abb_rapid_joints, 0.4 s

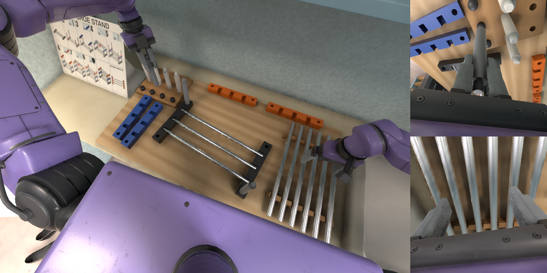R joints 136 68 28 126 71 78 -154, 399 -300 84, 0 0 -100, 0 100 0, 94. L joints 137 47 23 78 -12 -95 -95, 524 398 198, -14 -20 -97, 80 -59 1, 21. Torso joints 741. Base. Head 20 64. Camera 108 22 635, 41 15 -90, 34 -94 0
T_ROB_R: MoveAbsJ [136.2,68.1,27.9,125.8,70.5,78.4,-153.9], vmax, fine, tool0;
T_ROB_R: g_MoveTo 94.0;
T_ROB_L: MoveAbsJ [136.9,47.4,22.8,78.1,-11.6,-95.1,-94.7], vmax, fine, tool0;
T_ROB_L: g_MoveTo 21.0;
Set_torso [740.8];
Set_base [0.0,0.0,0.0];
Set_head [20.0,63.9];

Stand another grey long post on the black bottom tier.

T_ROB_L: MoveAbsJ [151.6,55.9,18.9,100.0,-20.1,-98.1,-100.1], vmax, fine, tool0;
T_ROB_L: g_MoveTo 0.0;
Set_base [0.1,0.0,0.0];
